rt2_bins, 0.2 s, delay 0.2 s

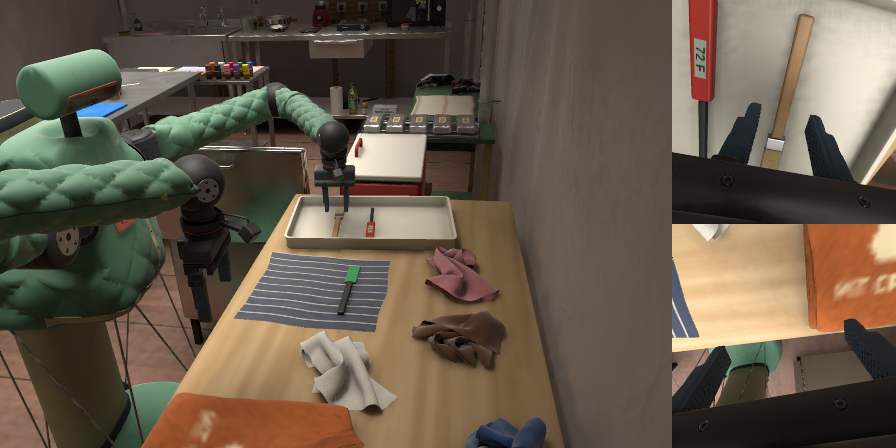R 496 -406 217, 0 0 -100, 0 -100 0, 110. L 641 239 76, 1 0 -100, -100 1 -1, 44. Base. Camera 800 -1164 746, -10 88 -46, 99 9 -4

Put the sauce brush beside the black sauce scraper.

0 128 128 128 128 128 128 0 127 132 106 128 128 130 153 128 128 128
